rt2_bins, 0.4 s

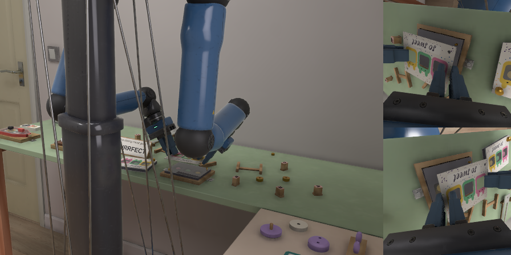R 311 -33 71, -12 51 -85, -19 83 53, 14. L 281 90 71, 12 -50 -86, -19 84 -51, 14. Base. Camera -683 -836 516, 73 63 -25, 66 -75 3

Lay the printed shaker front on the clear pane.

0 125 122 121 128 128 128 218 125 122 122 127 127 128 217 128 128 128
